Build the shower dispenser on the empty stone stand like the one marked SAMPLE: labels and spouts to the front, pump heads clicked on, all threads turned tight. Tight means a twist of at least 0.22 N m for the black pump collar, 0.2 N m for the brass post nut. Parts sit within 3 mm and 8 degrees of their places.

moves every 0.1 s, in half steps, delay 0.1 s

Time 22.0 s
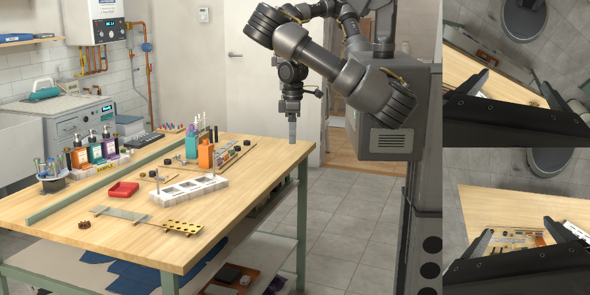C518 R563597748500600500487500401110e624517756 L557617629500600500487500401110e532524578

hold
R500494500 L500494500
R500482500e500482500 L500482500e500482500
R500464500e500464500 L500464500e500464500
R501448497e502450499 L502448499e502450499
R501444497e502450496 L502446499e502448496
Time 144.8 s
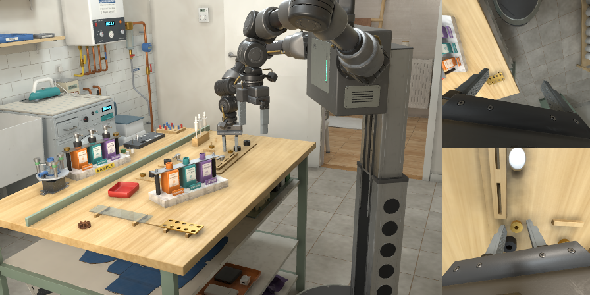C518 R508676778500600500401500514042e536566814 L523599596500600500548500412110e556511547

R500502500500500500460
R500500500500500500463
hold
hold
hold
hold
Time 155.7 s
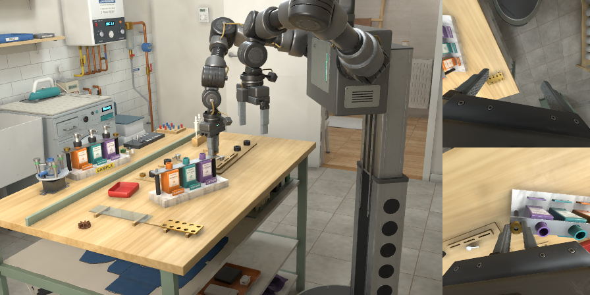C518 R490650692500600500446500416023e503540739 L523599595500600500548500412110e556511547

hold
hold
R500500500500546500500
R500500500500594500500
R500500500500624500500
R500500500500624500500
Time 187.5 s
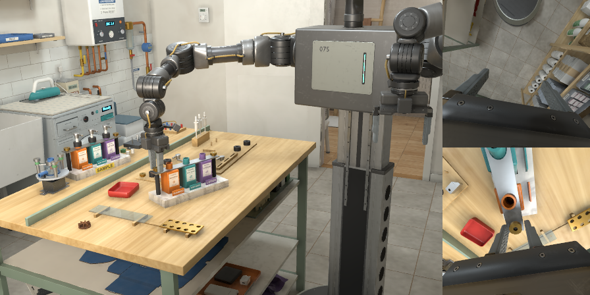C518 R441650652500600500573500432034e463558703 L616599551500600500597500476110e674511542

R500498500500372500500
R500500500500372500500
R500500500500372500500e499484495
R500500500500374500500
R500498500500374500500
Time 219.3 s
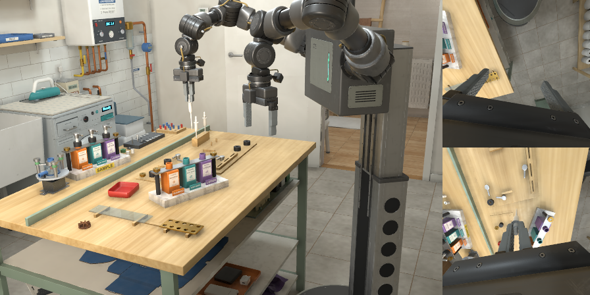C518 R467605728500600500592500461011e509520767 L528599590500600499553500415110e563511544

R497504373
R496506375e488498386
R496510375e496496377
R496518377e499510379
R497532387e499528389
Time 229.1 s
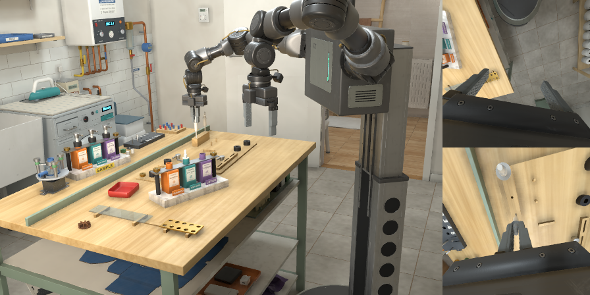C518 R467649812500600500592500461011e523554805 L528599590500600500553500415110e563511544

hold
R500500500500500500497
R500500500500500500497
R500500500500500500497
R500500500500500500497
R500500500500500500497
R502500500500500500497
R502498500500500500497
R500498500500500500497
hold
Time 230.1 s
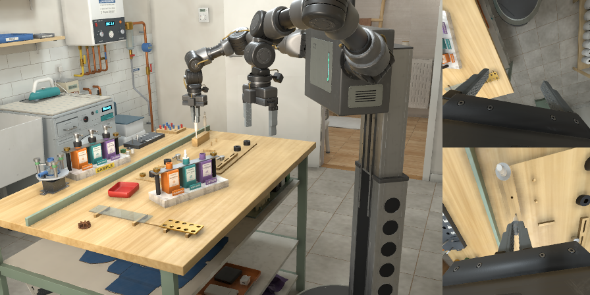C518 R467649812500600500592500461011e524554805 L528599590500600500553500415110e563511544

R500498500500500500497
R502490500500500500497
R502476500500500500497
R500454500
R501434498
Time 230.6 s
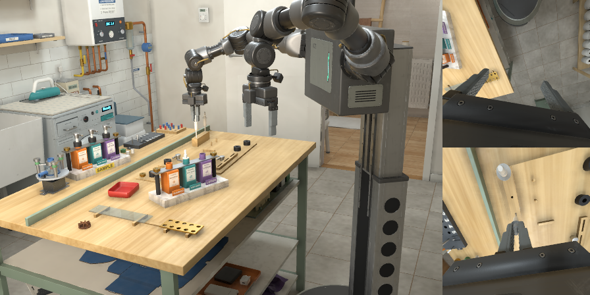C518 R467646812500600500592500461011e524553806 L528599590500600500553500415110e563511544

R502426485
R504430468
R507444436
R508458409
R511470386e493470487
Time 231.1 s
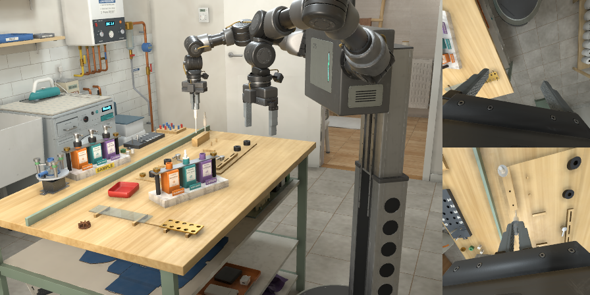C518 R468630806499600500592501461011e527545807 L528599590500600499553500415110e563511544

R513476377e481464474
R513478369e478470470
R513478369e472476464
R513478371e468468452
R513478371e463466443
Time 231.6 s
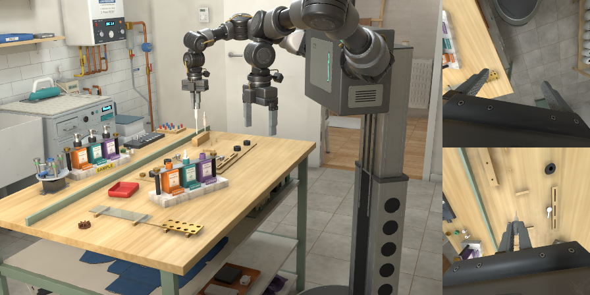C518 R471624776499600501592501461011e523538802 L528599590500600500553500415110e563511544

R513478371e462474439
R513476369e462470431
R513478371e462466421
R513478371e463470417
R513478371e464478412
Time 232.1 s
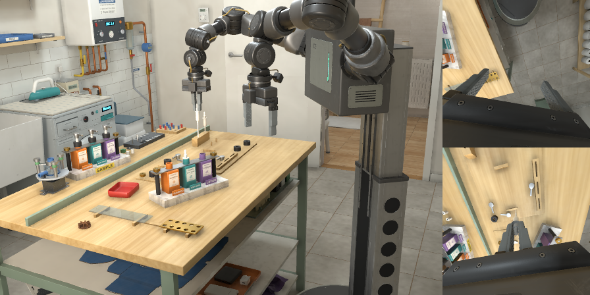C518 R474618744500600501592501461011e514529786 L528599590500600499553500415110e563511544

R514478373e467482409
R512478373e472482404
R513478371e478476394
R513480371e485472388
R512484375e489480389
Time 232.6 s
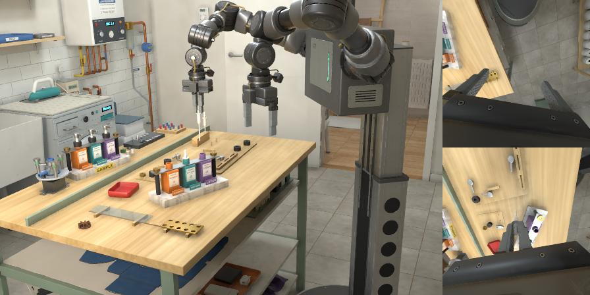C518 R477613712500600500592500461011e506524762 L528599590500600499553500415110e563511544

R511500386e489498400
R511514403
R506522435
R503520464
R501514487
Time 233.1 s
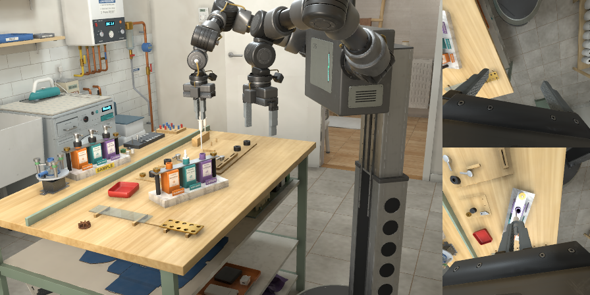C518 R480613687500600500592500461011e503523739 L528599590500600500553500415110e563511544

hold
hold
hold
hold
R500504500501500498500
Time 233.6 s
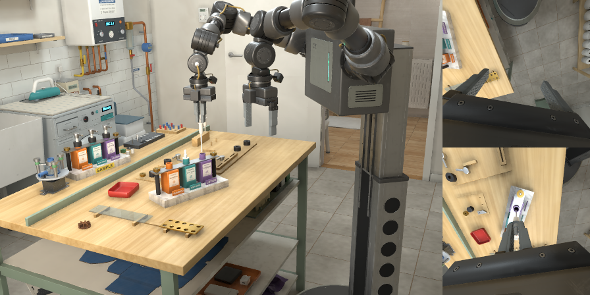C518 R480615684500600500592500461011e503525737 L528599590500600500553500415110e563511544

R500510500501500496500
R500522500501500496500
R500532500501500498500
R500542500
R500544500
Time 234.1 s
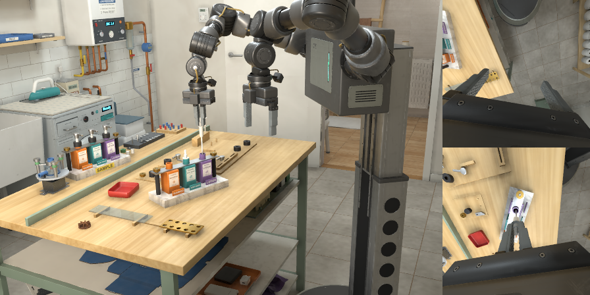C518 R480619684502600501592498461011e502528736 L528599590500600500553500415110e563511544

R500548500
R500546500
R502546501
R500542502e496524491
R500538500
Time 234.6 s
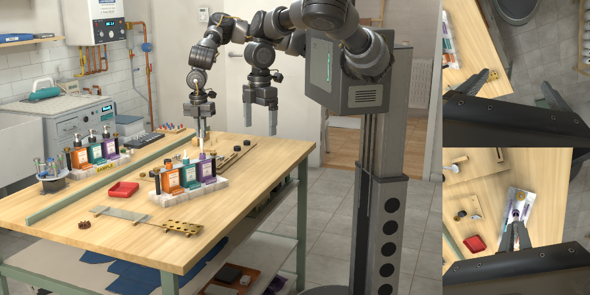C518 R480631684502600501592498461011e500536734 L528599590500600500553500415110e563511544

R500530500
R502520500
R500510502
hold
hold
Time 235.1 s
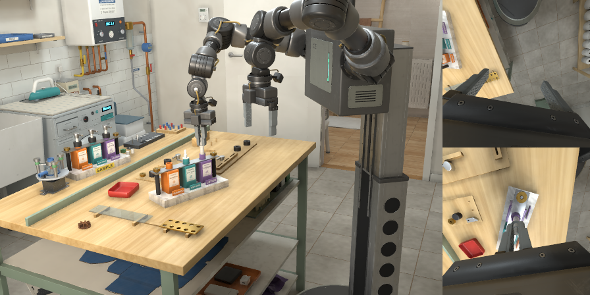C518 R480638684502600501592498461011e499540733 L528599590500600500553500415110e563511544

hold
R500504500
R500512500
R500522500
R502530500
R500530500
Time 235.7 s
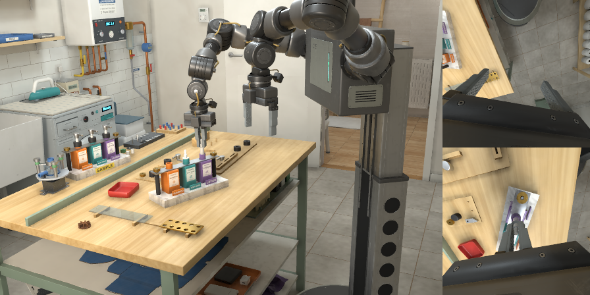C518 R480640684502600501592498461011e499541733 L528599590500600500553500415110e563511544

R500526500
R500516500
R502508500
R500502500
hold
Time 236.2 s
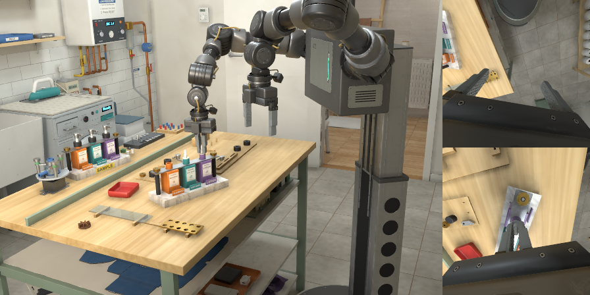C518 R480645684502600501592498461011e499545733 L528599590500600500553500415110e563511544

hold
R500500500500500500513
hold
hold
hold
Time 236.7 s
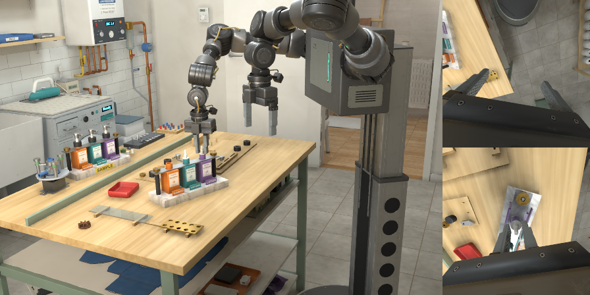C518 R480646684502600501592498461024e499546732 L528599590500600500553500415110e563511544

R500498502
R500488502
R500474500
R500452500
R501438506500500500504
R500438527e507450527
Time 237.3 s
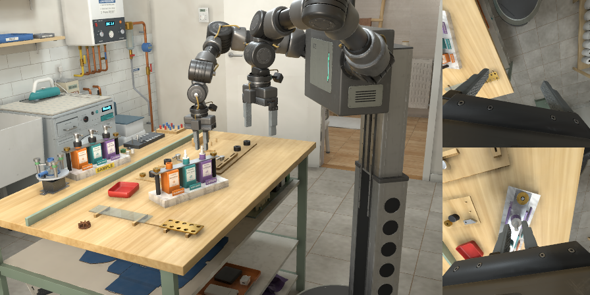C518 R480641684502600501592498461024e499542733 L528599590500600500553500415110e563511544

R499450552
R497468587
R497488612
R497500629e514492614
R498502630e521490610
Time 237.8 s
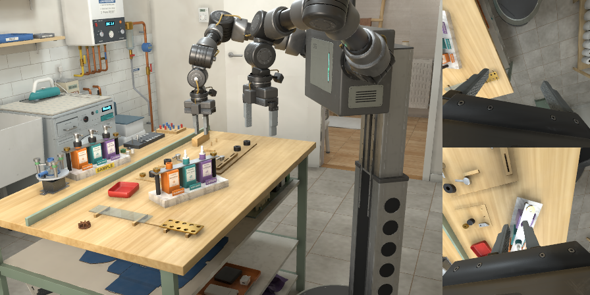C518 R479630699502600501592499461028e501534749 L528599590500600500553500415110e563511544

R498502630e527492609
R499502630500500500500e533496607
R499502630e538498604
R498502630e542514603
R498502632e548520603
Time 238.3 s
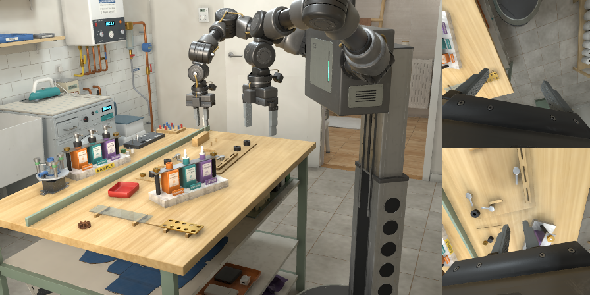C518 R479631732502600501592498461028e508532776 L528599590500600500553500415110e563511544

R498502632
R498502632500500502500
R498502630
R498504630
R497502629
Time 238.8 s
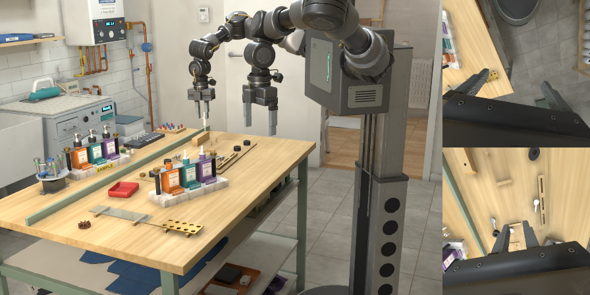C518 R478632765501600500592499461028e521537799 L528599590500600500553500415110e563511544

R498502630
R498502632
R498502632
R498502630500500502500
R496502631
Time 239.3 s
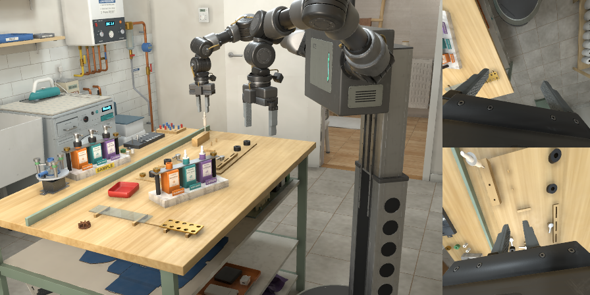C518 R478632794501600500592499461028e532540811 L528599590500600500553500415110e563511544

R497504629e512524514
R497508620e499522502
R498512608e488526495
R496512575e483524490
R497510546
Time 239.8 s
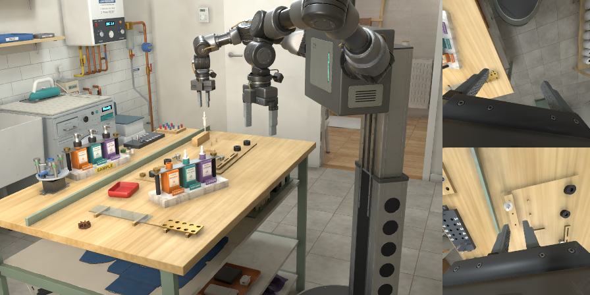C518 R477633826501600500592499461028e533545814 L528599590500600500553500415110e563511544

R497504519
hold
hold
hold
hold
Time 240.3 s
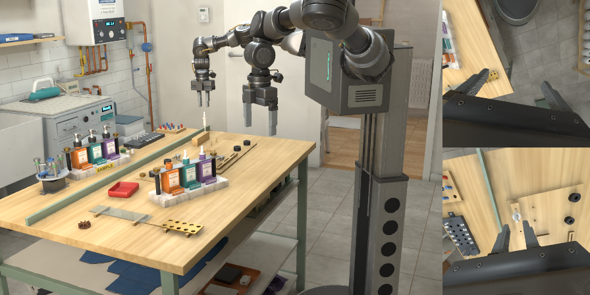C518 R477635834501600500592500461028e531548812 L528599590500600500553500415110e563511544

R500510500
R501520498
R501536498
R501548498
R500552500
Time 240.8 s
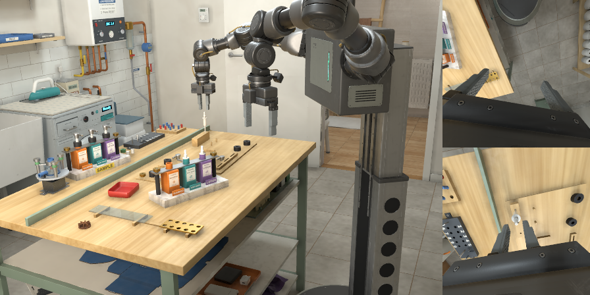C518 R477640834501600500592500461028e531550812 L528599590500600500553500415110e563511544

R500548500
R500532500
R500516500500500502494
R500504498
R502500500500500500494
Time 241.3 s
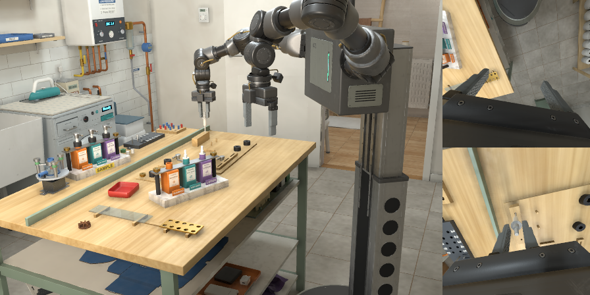C518 R477649834500600500592500461022e530555811 L528599590500600500553500415110e563511544

R500500500500500500494
R500500500500500500494
R500500500500500500494
hold
R500498500500500500497
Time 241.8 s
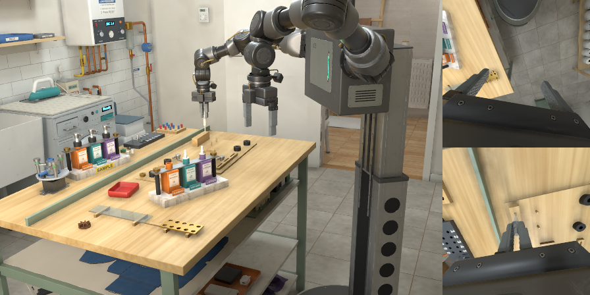C518 R477649834500600500592500461011e530555811 L528599590500600500553500415110e563511544

hold
R500500500500500500497
R500500500500500500497
R500500500500500500497
R500500500500500500497
R502500500500500500497
R501500498500500500497
R500498500500500500497
R500494500
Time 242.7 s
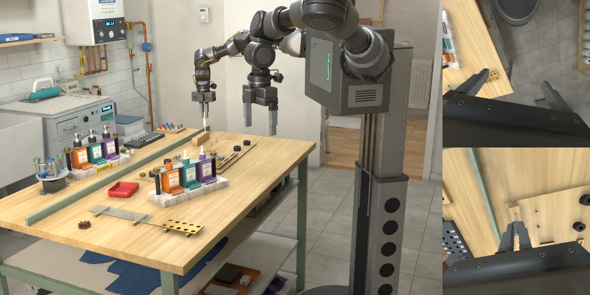C518 R477649834500600500592500461011e530555811 L528599590500600500553500415110e563511544

R500484500500500500497
R500466498500500500497
R500444500500500500497
R502430500500500500497
R502426500500500500497
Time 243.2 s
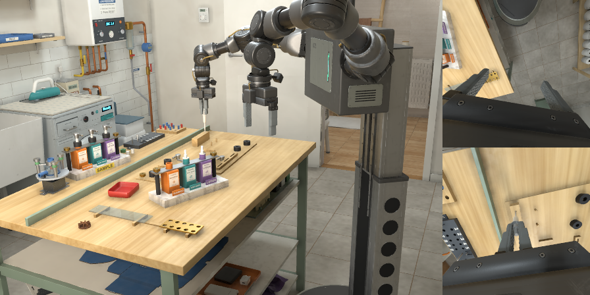C518 R477644834500600500592500461011e531552812 L528599590500600499553500415110e563511544

R502438500500500500497
R500458500500500500497
R500478500500500500497
R500492500500500498497
R500498500500500498497
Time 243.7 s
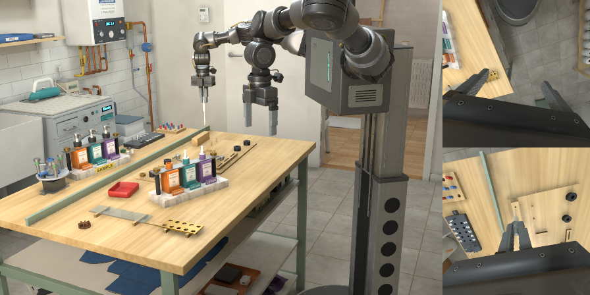C518 R477629834500600500592500461011e533546813 L528599590500600500553500415110e563511544

R500500500500500500497
R500500500500500500497
R502500500500500500497
R500500500500500500497
R500500500500500500497 B500500505
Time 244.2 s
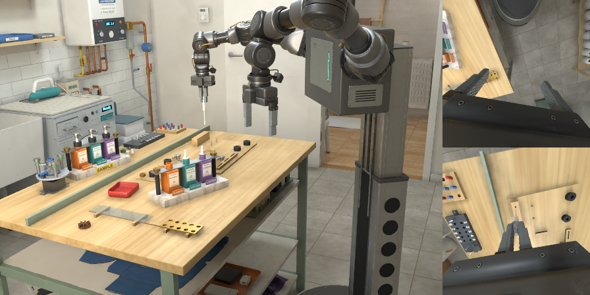C518 R477629834500600500592500461011e532545813 L528599590500600500553500415110e563511544

R500500500500500500497 B500500514
R500498498500500500497 B500500525
R499498494500500500497 L501500496 B500500535
R499496494500500500497 B500500545
R499498496500500500497 B500500553
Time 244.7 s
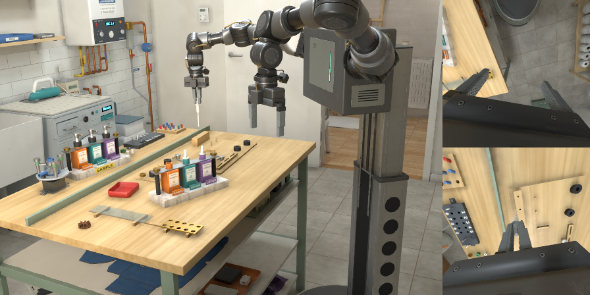C518 R467629825500600500594500467011e524545807 L534599585500600499558499419110e572511540

R500498498500500500497 L502500498 B500500560
R500500498500498500497 B500500567
R500500498500498500497 L502500500 B500500574
R500498496500500500497 B500500578
R500498496502500500497 L504502496 B500500580
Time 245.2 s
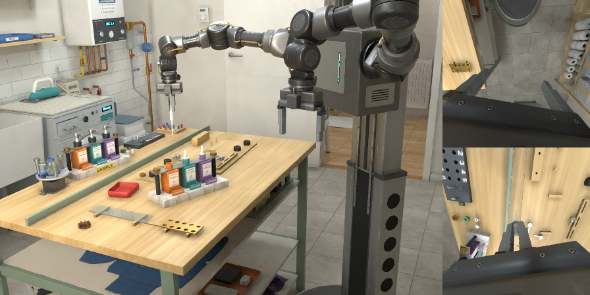C518 R438629786500600500600500491011e497546781 L557599567500600499575500434110e605511533

R500498498502500500497 B500500583
R502498500500500500497 B500500583
R502498500500500500497 B500500581
R501500502499500502497 B500500580
R499500502499500502497 B500500576
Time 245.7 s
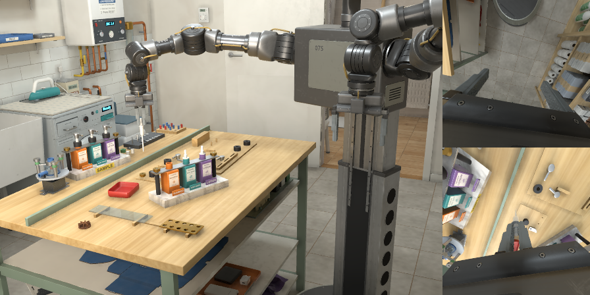C518 R414629726501600500598499520011e472546740 L594599553500600500591500459110e649511535

R501500503500500500497 B500500571
R500498500500500500497 B500500565
R501500503500500500497 B500500558
R501500503500500500497 L497498501 B500500550
R499500504498500499497 B500500542
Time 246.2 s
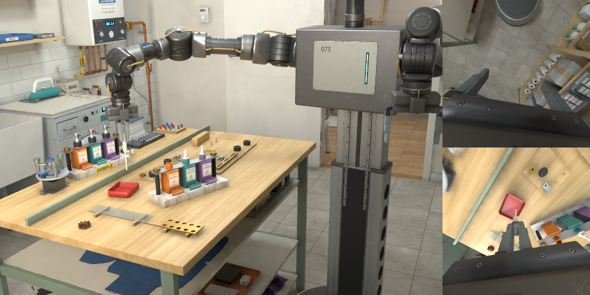C518 R409629673500600500590500544011e461545701 L626599551500600500599500483110e684511547

R499500502498500499497 B500500531
R499500504500502500497 L499500502 B500500521
R499500504500502500497 B500500511
R499500504500500500497 L497500500 B505500503
R499500504500500500497 B518500500
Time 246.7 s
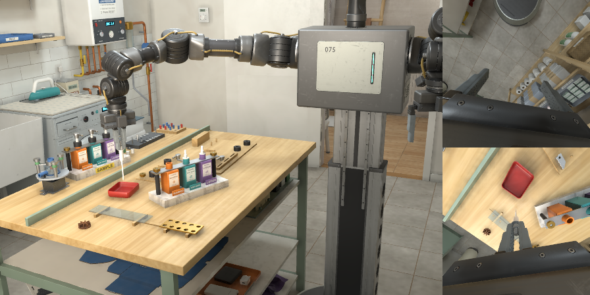C518 R411629652500600500585500553011e460546684 L639599552500600500600500494110e697511554

R498502499500500500497 B534500500
R496504489500500500497 B547500500
R495506485501500498497 B553500500
R497504492501500498497 B552500500
R500500500500500500497 L500500500 B542500500
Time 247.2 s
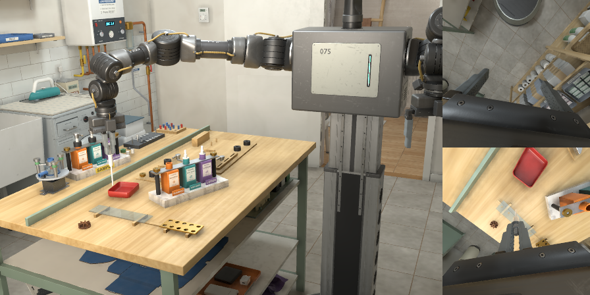C518 R403629636500600500585500553011e452546669 L631599536500600499600500494110e689511538

R505496510499500502497 B527500500
R507492514499500502497 B510500498
R508492515499500502497 B501500491
R507492514499500502497 B498500479
R502498507500500500497 B499500465
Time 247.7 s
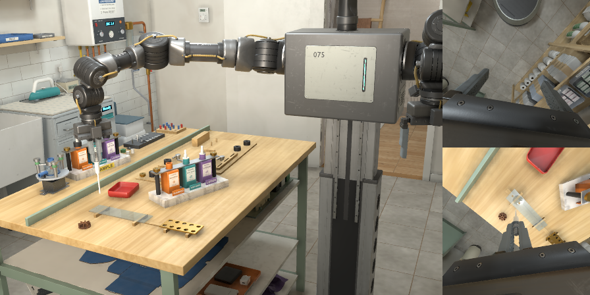C518 R397629626500600501585500552011e446546659 L624599524500600500600500493110e683511526

R494506498500500500497 B500500453
R492508497498500499497 L488504493 B501500443
R494504501498500499497 B501500434
R500498507500500500497 B500500428
R505496507500500500497 B499500423
